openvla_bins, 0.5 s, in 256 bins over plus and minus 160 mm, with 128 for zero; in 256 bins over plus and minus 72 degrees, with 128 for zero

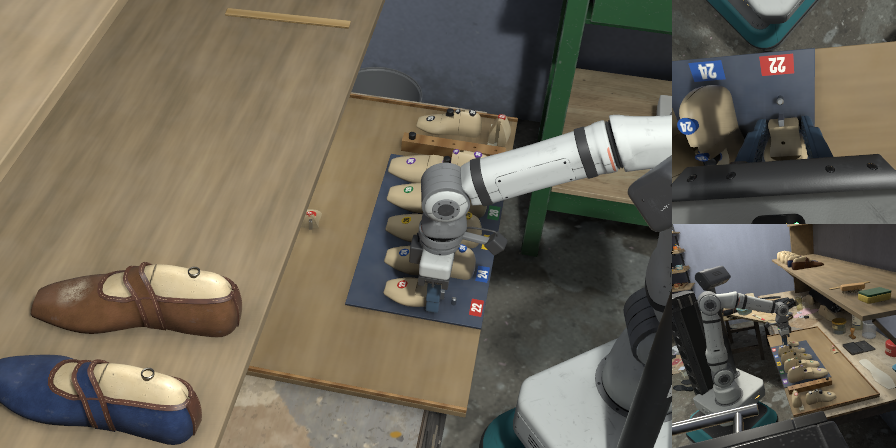R 162 114 1682, 0 72 70, -23 68 -70, 42. Base. Camera 1293, 0 -72 -70

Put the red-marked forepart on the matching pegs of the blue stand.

128 131 131 128 128 128 73 128 128 128
